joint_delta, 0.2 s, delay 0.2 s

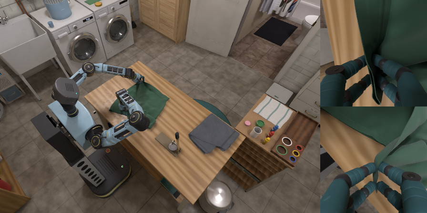R joints 127 33 -117 123 114 -70 109, 360 -83 123, 0 0 -100, 86 -51 0, 0, tips 17 -2 131, 19 12 133, -19 12 131, -19 -3 131. L joints 100 17 -124 62 -94 44 -126, 705 144 38, 55 1 -84, -84 -1 -55, 0, tips 20 3 132, 19 -12 132, -19 -7 132, -19 8 132. Torso joints 668. Base. Camera -21 -810 1334, 41 40 -82, 70 -71 1

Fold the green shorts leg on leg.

R502447496528497548671500t502525484i500461473m500465477r500533474 L500500500501499499501501t499474483i500540473m500537472r500464473 B500500500
